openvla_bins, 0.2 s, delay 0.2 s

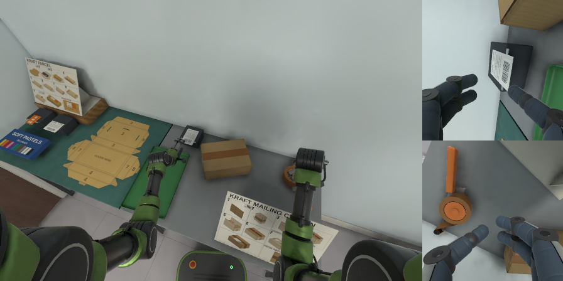R 366 152 797, -7 49 87, -92 29 -24, 10, tips 0 -14 146, 12 13 147, -12 13 147. L -169 29 1037, 32 -51 80, -12 81 57, 39, tips 0 29 145, 12 -28 146, -12 -28 147. Base. Camera 990, 0 -59 -81

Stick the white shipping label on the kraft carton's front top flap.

127 131 133 128 128 128 20 128 128 128 128 128 128 128 128 128 128 131 133 128 128 128 80 128 128 128 128 128 128 128 128 128 128 128 128
